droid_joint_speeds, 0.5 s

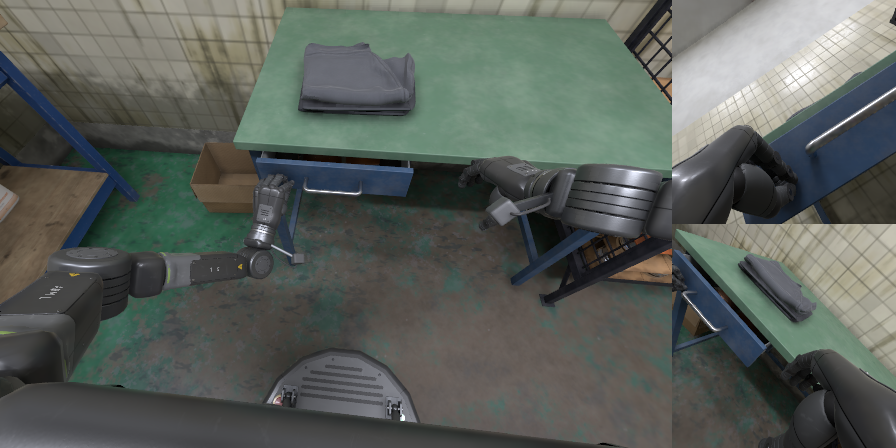R joints 111 66 -123 132 38 -48 71, 434 -212 884, 13 4 -99, 94 30 14, 73, tips 15 2 125, 21 90 126, 4 91 125, -12 91 122, -27 92 108. L joints 45 34 -96 69 -82 -73 149, 569 182 728, 93 -15 -32, -32 5 -95, 0, tips 14 -38 124, 22 -46 124, 5 -46 123, -12 -48 120, -28 -53 110. Torso joints 250. Base. Head 6 54. Camera 98 7 1324, 52 6 -85, 10 -99 -1

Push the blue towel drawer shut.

[0.00, 0.00, 0.00, 0.00, 0.00, 0.00, 0.00, 0.24, 0.000, 0.000, 0.000, 0.000, 0.000, 0.000, 0.000, 0.000, 0.000, 0.000, 0.000, 0.000, 0.000, 0.000, 0.000, 0.03, -0.05, 0.01, -0.10, 0.00, 0.04, 0.05, 1.00, 0.000, 0.000, 0.000, 0.000, 0.000, 0.000, 0.000, 0.000, 0.000, 0.000, 0.000, 0.000, 0.000, 0.000, 0.000, 0.000, 0.000, 0.000, 0.000, 0.00, 0.00]
